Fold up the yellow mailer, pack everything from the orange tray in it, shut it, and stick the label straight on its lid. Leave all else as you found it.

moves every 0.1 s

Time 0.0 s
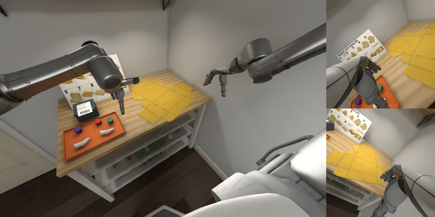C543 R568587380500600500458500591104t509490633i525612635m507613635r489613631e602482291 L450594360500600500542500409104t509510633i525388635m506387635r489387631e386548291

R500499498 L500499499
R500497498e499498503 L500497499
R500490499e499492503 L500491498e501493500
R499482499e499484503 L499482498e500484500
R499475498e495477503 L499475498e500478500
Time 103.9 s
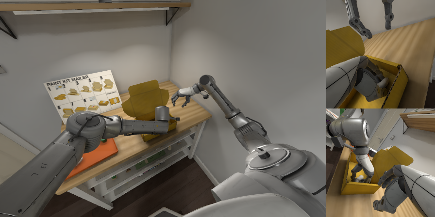C543 R528633401476597503404476511044t514521634i525581636m507581635r489581631e596611321 L505661383500600499495499400020t515470634i524434635m506434635r489431631e438577305

Lt500500499i500499500m500499500r500499500
Lt500501500i500497500m500498500r500498500
Lt499505500i500492500m500493500r500495500
Lt499508500i500487500m500490500r500491500
Lt498511500i500483500m500488501r500489500
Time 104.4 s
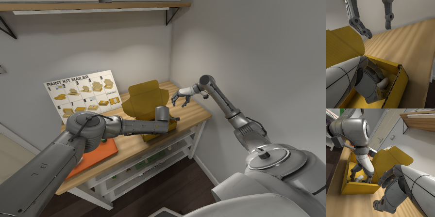C543 R528633401476597503404476511044t514521634i525581636m507581635r489581631e596611321 L504661383500600499495499400036t514476634i524424635m506425635r489423631e438577305

Lt498510500i500483499m500490500r500490500
Lt499504500i500487499
Li500498500m501495500r500498500
Li500505501
Li500507501m501497501
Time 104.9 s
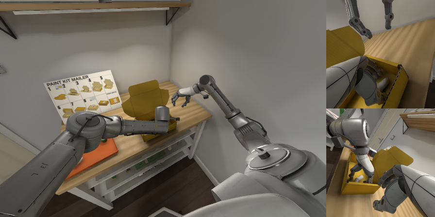C543 R528633401476597503404476511044t514521634i525581636m507581635r489581631e596611321 L504661383500600499495499400051t513482634i524413635m507416635r489416631e438577305

hold
hold
L499490498m500499500
L498477498
L498460499m499501500
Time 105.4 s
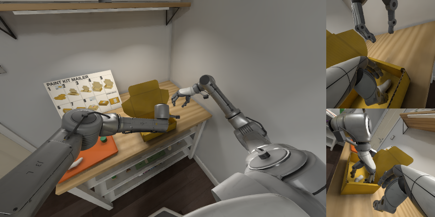C543 R528633401476597503404476511044t514521634i525581636m507581635r489581631e596611321 L504655383500600500495500400050t513482634i524417635m507415635r489416631e437574305

L498449498e491465507
L486450491499498500500e477463503
L468461481499494500500m500501500e461469498
L449477472499491500500e448481492
L438490466499489500500e442488486
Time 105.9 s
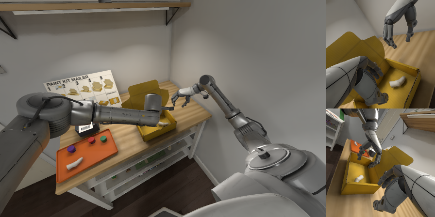C543 R528633401476597503404476511044t514521634i525581636m507581635r489581631e596611321 L489637376500600500504500400049t513482634i524417635m506416635r489416631e420559305

L433496463499489500500e442493482
L433500462499488500500e444496478
L433499463499488501500e445497473
L433500462498488501500e448496470
L432500462498488500500e449493466
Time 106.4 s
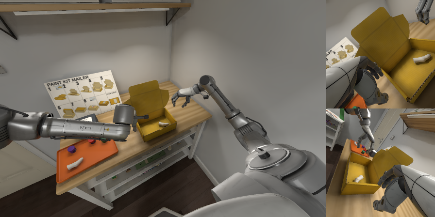C543 R529633401476597503404476511044t514521634i525581636m507581635r489581631e597611321 L456636358501600500525500403049t513482634i524417635m506416635r489416631e390557293

L432501462498488500500e452496463
L432501462499487500500e454498459
L433501462499487501500e457495456
L433504461499486501500e461496455
R500499499 L433504461499486500500e464495453
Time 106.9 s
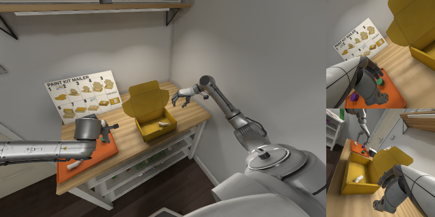C543 R529633401476597503404476511044t514521634i525581636m507581635r489581631e597610321 L422636340501600500546500411049t513482634i524417635m506416635r489416631e366554272

L433504461499486500500e466495450
L433502461499486500500e470492448
L435505461499486501500e475495449
L439504464499486501500e481494453
L453511472499490500500e488499465
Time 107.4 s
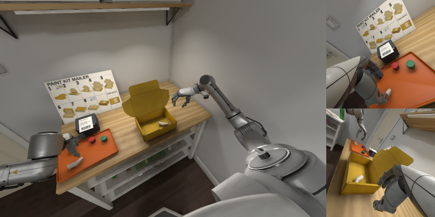C543 R529633401476597503404476511044t514521634i525581636m507581635r489581631e597611322 L389638322501600500566499425049t513482634i524417635m506416635r489416631e351551245

L470519482499494500500
L486517491
L495509496500499501500
hold
hold
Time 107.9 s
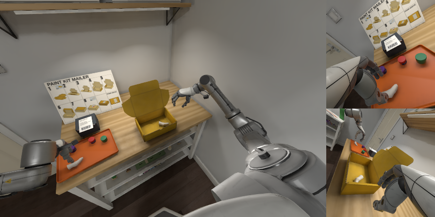C543 R529633401476597503404476511044t514521634i525581636m507581635r489581631e597611322 L384644319501600499569499427049t513482634i524417635m506416635r489416631e349553239

hold
hold
L500511499500499500500t500498500i500502500m500503500r500502500
L500523499500498500500t501494500i500506500m500506500r500506500
L501531498500497500500t501491500i500509500m500509500r500509500
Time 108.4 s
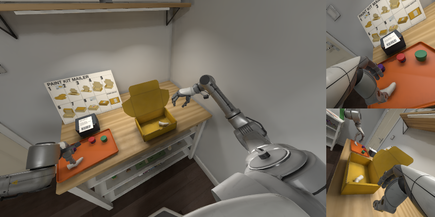C543 R529633401476597503404476511044t514521634i525581636m507581635r489581631e597611322 L384650319501600499570499429041t514478634i524421635m506421635r489420631e350557241

L500531498t502490500i500510500m500510500r500510500e504521508
L500528498t502489500i500510500m500511500r500510500e504518507
L500522499501499500500t502490500i500511500m500511500r500511500e504516506
L501513499t500502500i500505500m500506500r500505500
L500505499t500498499i500502499m500501499r500501500
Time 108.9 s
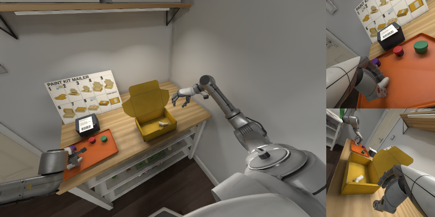C543 R529633401476597503404476511044t514521634i525581636m507581635r489581631e597611322 L383661319501600500572500430020t515470635i524433636m506435636r489433632e351565243

Lt501488497i500504498m500500499r500501500
Lt502480494i499507497m500502498r500502499
Lt502478493i499509497m500504498
Lt502480493i499509497r500504499
Lt502481494r500503499
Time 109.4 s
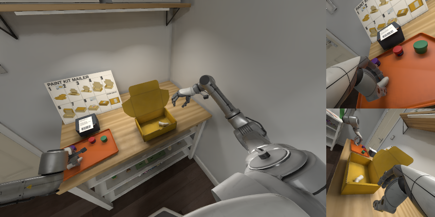C543 R529633401476597503404476511044t514521634i525581636m507581635r489581631e597611322 L383661319501600500572499430017t516467634i524434635m506434635r489432631e351565243

Lt502481495
Lt502481495m500504499r500504499
Lt502481495
L500500498t501481494
L500486499t501481494
L502468500t501481494i499510497
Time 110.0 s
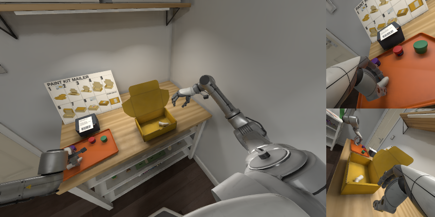C543 R529633401476597503404476511044t514521634i525581636m507581635r489581631e597611322 L384660319501600499572499430017t516467634i525433635m507434635r489432632e351564243

L512450507500501500500t501481494e499470505
L527447513500503500500t501481494e504470518
L545459525500507500500t501481494r500505498e513481538
L560476534499511500500t501481494e522494553
L568487540499512500500t501481494e530502561
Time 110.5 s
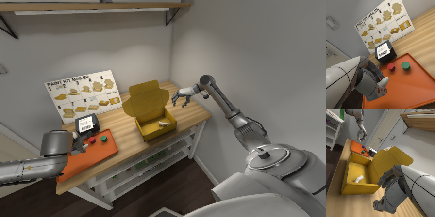C543 R529633401476597503404476511044t514521634i525581636m507581635r489581631e597611322 L400639329501600500565499424017t516467634i525433635m507434635r489432631e355554255

L569492540500511500500t501481494r500504499e535505560
L570492539500511500500t501481494e540505558
L570493538500511500500t501481494e544506554
L569495537501511500500t501481494r500505498e547507550
L569496537501511500500t501481494e550506546
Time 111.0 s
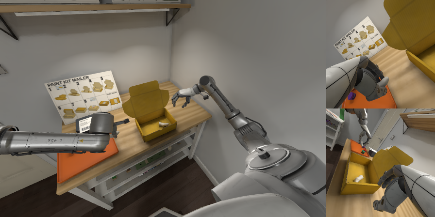C543 R529634401476597503404476511044t514521634i525581636m507581635r489581631e597611321 L436637349500600499549499413017t516467634i525433635m507434635r489432632e376557283

L569499536501511499500t501481494e553507542
L570498537501512499500t501481494r500504499e556505538
L570499536501512499500t501481494e557506533
L568501535501512499500t501481494e558509528
L563504533502511499500t501481494r500505498e556511522
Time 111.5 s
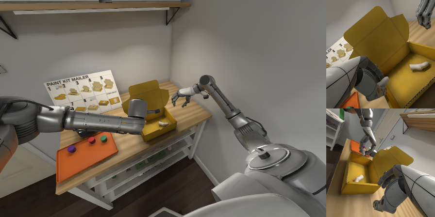C543 R529633401476597503404476511044t514521634i525581636m507581635r489581631e597611321 L472637367500600498530498405017t516467634i525433635m507434635r489432632e405558301

L555511528502510500500t501481494i499509497e554515517
L534527517502506500500t501481494e538524508
L514541507t501481494r500504498e523532501
L501544501t501481494
L498540499t501481494
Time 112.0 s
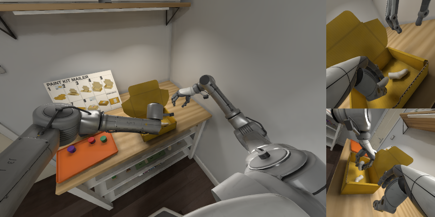C543 R528633401476597503404476511044t514521634i525581636m507581635r489581631e596611321 L489651375500600498522498402017t516467634i525433635m507434635r489432631e423570305

L497531499501500499500t501481494r499503499
L498522499t501481494
L498511499t501481494r500503499
L499504498t501481494
Lt501481494
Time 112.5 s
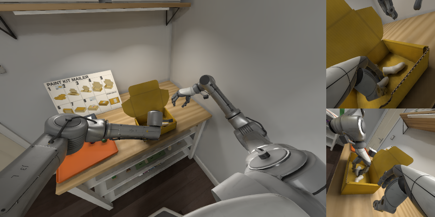C543 R528633401476597503404476511044t514521634i525581636m507581635r489581631e597611321 L489661376501600499521499402017t516467634i525434635m507434635r489432631e424577303

Lt501481494
L500499499t501481494
Lt501482494
Lt501481494
Lt501481494
Lt501484495i499508498m500503499
Lt500493498i500503499m500501499r500501500
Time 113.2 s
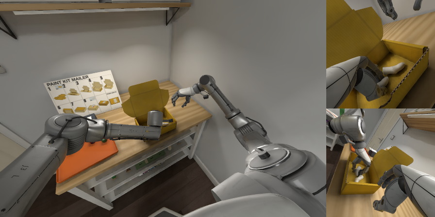C543 R528633401476597503404476511044t514521634i525581636m507581635r489581631e596611321 L489661376501600499521499402017t516467634i525433635m507434635r489432631e425577303

Lt500501500i500499500m500499500r500499500
hold
Li500499500m500499500r500499500
Lt500501500i500499500m500499500r500499500
Lt500502500i500497500m500497500r500498500
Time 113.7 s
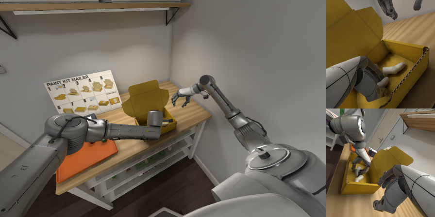C543 R528633401476597503404476511044t514521634i525581636m507581635r489581631e596611321 L489661376501600499521499402021t515469634i525432635m507432635r489430631e425577303

Lt499506500i500493500m500492500r500494500
Lt498510500i500488500m500489500r500491500
Lt498512500i500484500m500488500r500489500
Lt498511500i500482500m500488501r500489500
Lt499508500i500483499m500487500r500491500
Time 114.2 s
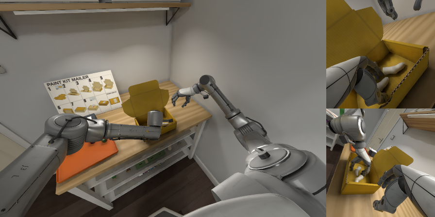C543 R528633401476597503404476511044t514521634i525581636m507581635r489581631e596611321 L489661376501600499521499402054t513484634i525411635m507417635r489415631e424577303

Li500491500m500489500
Lt500501500i500502501m500492500
Li500507501
hold
L499499498i500504500m500500501
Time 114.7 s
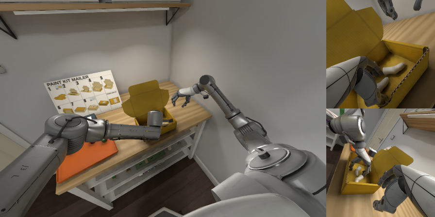C543 R528633401476597503404476511044t514521634i525581636m507581635r489581631e596611321 L489661376501600499522499402061t513486634i525410635m507407635r489412631e425577303

L499489498i500503500m500501501
L499476498m500502501
L499461499m500504500e494475505
L497450498i500499500e492467506
L487452491i500499500e478467500
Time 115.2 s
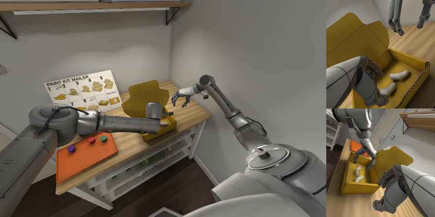C543 R528633401476597503404476511044t514521634i525581636m507581635r489581631e596611321 L488645375501600500522499402058t513486634i525412635m507411636r489412631e421568304

L471460483e466472495
L453475475e451479486
L442488469m500501500e443487478
L436497464499499500500e440494471
L435499463e442492467
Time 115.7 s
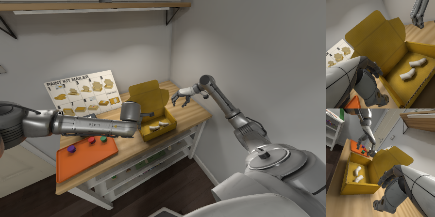C543 R528633401476597503404476511044t514521634i525581636m507581635r489581631e597611321 L462636361501600500522500402058t513486634i525412635m507412636r489411631e395559296

L434499466e444492462
L433501470e448493459
L430501479e454494458
L428504489499499500500e462493461
L430505499e470493465
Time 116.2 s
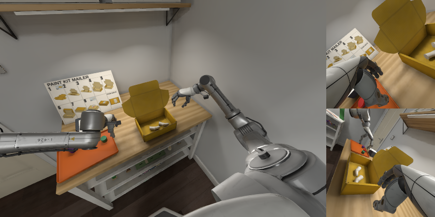C543 R529633401476597503404476511044t514521634i525581636m507581635r489581631e597611321 L427637352501600499523499403058t513486634i525412635m507412636r489412631e369555276

L435507505500499500500e478498473
L451513506500499500500e487504482
L471520503
L487516501
L496508499
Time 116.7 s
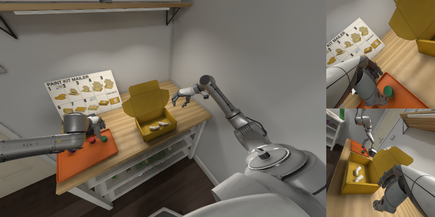C543 R529633401476597503404476511044t514521634i525581636m507581635r489581631e597611321 L410644355501600499523499403058t513486634i525412635m507412636r489411631e363557267

hold
hold
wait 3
L499499498
hold
hold
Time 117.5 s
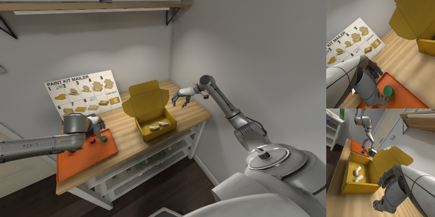C543 R529633401476597503404476511044t514521634i525581636m507581635r489581631e597611321 L410644354501600499524499403058t513486634i525412635m507412636r489411631e362557267

hold
L500510498t500498500i500503500m500503500r500503500
L499522498t501494500i500506500m500507500r500506500
L499529497t501491500i500509500m500510500r500509500
L499528498t502490500i500510500m500510500r500510500e505521503
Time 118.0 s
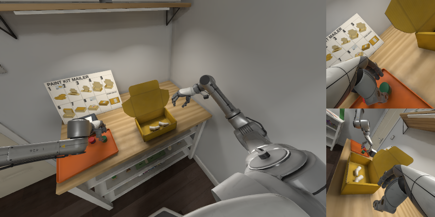C543 R529633401476597503404476511044t514521634i525581636m507581635r489581631e597611321 L409653354501600499524499403042t514479634i525420635m507421636r489419631e363563267

L500526498t502490500i500511500m500510500r500511500e506519504
L500522499t502490500i500511500m500510500r500511500
L500513498t501497500i500505500m500501499r500505500
Lt499503500i500505500r500505500
Lt500495498i500502499m500505498r500505500
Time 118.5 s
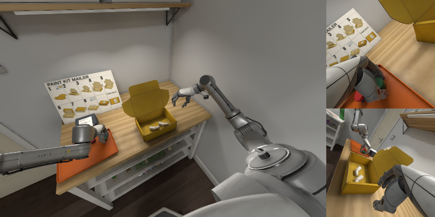C543 R529633401476597503404476511044t514521634i525581636m507581635r489581631e597611321 L409661354501600499524499403029t514474634i525432636m507426635r489432631e365570267

Lt501487497i499506498m500507499
Lt502479495i499509497m500508499
Lt502479495i499509497m500508498
Lt501486497i499505499m500507498
L500500499t501487497
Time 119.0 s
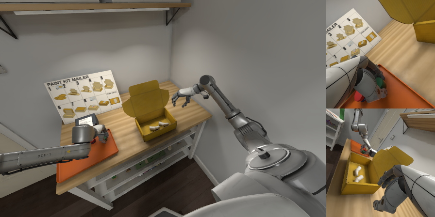C543 R529633401476597503404476511044t514521634i525581636m507581635r489581631e597611321 L409661354501600499524499403025t515471634i525433635m507427636r489435631e365570267

Lt501487497
Lt501487497
L500497499t501484495i499507497m499509497
L500483499t501486496i500506497m499508497
L501466499t500487496i500505498
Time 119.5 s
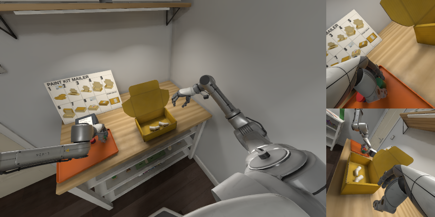C543 R529633401476597503404476511044t514521634i525581636m507581635r489581631e597611321 L409657354501600499524499403025t515471634i525433634m506427636r489435631e364568267

L510452499500504500500t500486497e496464502
L523450498500511500500t500486497e501460508
L535460499500523500500t500484496i499506498m500509497
L544474500499534500500t501482495i499507498
L554486504499540500500t501481495i499508498m500510497
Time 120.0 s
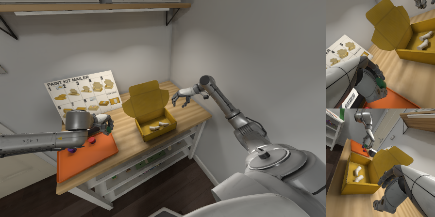C543 R529633401476597503404476511044t514521634i525581636m507581635r489581631e597611321 L425638354500600499488499401024t515471634i525434634m506427636r489435631e364552270

L563490511500541500500t500481495e529474535
L568493522500536499500t500481495e546473548
L569496533500531499500t500482495m500511496e562471555
L568498539500526499500t500482495e579468557
L566500539500523499500t500482495e606457556
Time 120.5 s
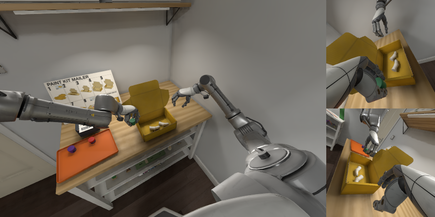C543 R529633401476597503404476511044t514521634i525581636m507581635r489581631e597611321 L456637366500600498439498421024t515471634i525434635m506427636r489435631e390537292

L558500537501519500500t500482495e629455546
L550496536503516500500t500482495e623476531
L545495532502516500500t500482495i499507498e587510518
L543500528501516500500t500482495e548539513
L540506525501516500500t500482495e523558510
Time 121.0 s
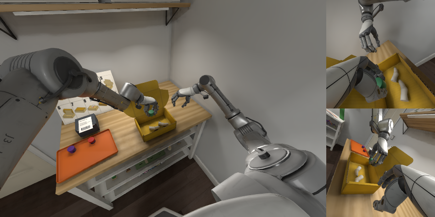C543 R528633401476597503404476511044t514521634i525581636m507581635r489581631e596611321 L484637385499600499415499447024t515471634i525434635m506427636r489435631e439531307

L534515521500513500500t500482495e514572508
L521530513t499482495e509576502
L509543504t499482495e505574497
L502544499t499482495e503571493
L500537499t499482495e507571487
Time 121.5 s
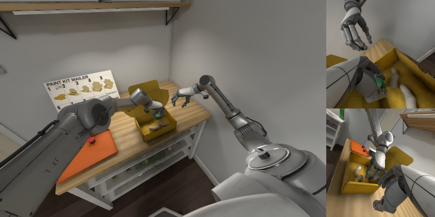C543 R528633401476597503404476511044t514521634i525581636m507581635r489581631e596611321 L493654390499600498411498454024t515471634i525434635m506427636r489435631e443564307

L498527497t499482495e510564485
L498517495t499482495e509546487
L498507495t499484496i499506498e504522491
Lt498488497i499503499m501510496e501508496
Lt498488497e500502498
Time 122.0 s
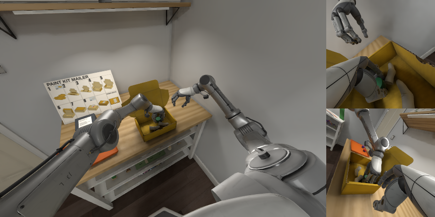C543 R528633401476597503404476511044t514521634i525581636m507581635r489581631e596611321 L493661390499600499411499454025t515471634i525434635m506427636r489435631e446583303

Lt498488497e500502498
Lt498487497
Lt499492498i499502499m500506498
Lt500499500i500501500m500501500
Lt500501500i500499500m500499500r500499500
hold
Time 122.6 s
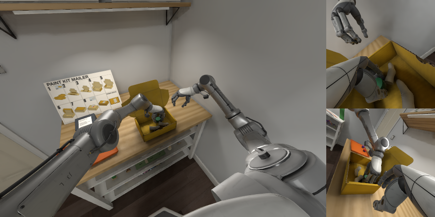C543 R528633401476597503404476511044t514521634i525581636m507581635r489581631e596611321 L493661390499600499411499454027t515473634i525433635m507427636r489435631e447583303

Li500498500m500499500r500498500
Lt500500499m500499500r500498500
Lt499503500i500496500m500495500r500496500
Lt499507499i500490500m500492499r500490500
Lt499509500i500487501m499490500r500485500
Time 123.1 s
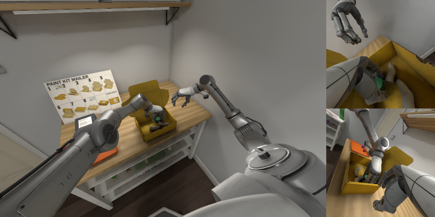C543 R528633401476597503404476511044t514521634i525581636m507581635r489581631e596611321 L493661390499600499411499454040t514478634i525424635m507419635r489426631e447583303

Lt498509500i500487501m499491500r500485500
Li500490500m500494500r500488500
Lm500497500
hold
Lt500501500
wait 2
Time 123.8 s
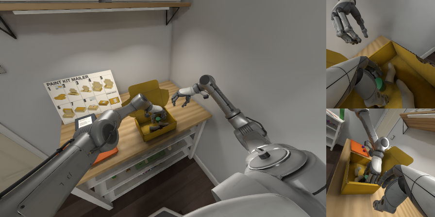C543 R528633401476597503404476511044t514521634i525581636m507581635r489581631e596611321 L493661390499600499411499454058t513486634i525412635m506412635r489411632e447583303

L499495495
L500488496e496491503
L500480496e492491503
L499477496e488487504
L496467496e480470508
